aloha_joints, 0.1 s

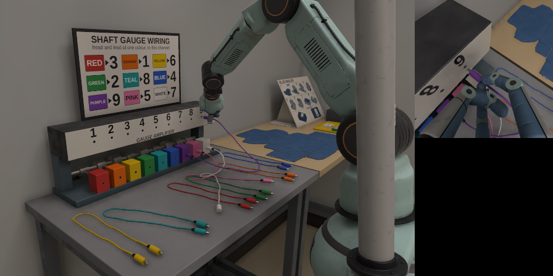R joints 10 26 96 -64 28 -145, 608 -224 1029, 46 -53 -72, -89 -26 -37, 14, tips 0 28 100, 8 0 142, -9 0 142. Torso joints 272. Base. Camera -174 737 1295, 62 -74 -27, -77 -64 1
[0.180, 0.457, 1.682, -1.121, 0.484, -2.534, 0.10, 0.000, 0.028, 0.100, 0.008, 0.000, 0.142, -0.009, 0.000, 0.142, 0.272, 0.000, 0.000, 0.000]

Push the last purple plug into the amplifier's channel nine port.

[0.175, 0.475, 1.647, -1.080, 0.505, -2.582, 0.00, 0.000, 0.028, 0.100, -0.006, -0.002, 0.134, 0.004, -0.001, 0.135, 0.272, 0.000, 0.000, 0.000]
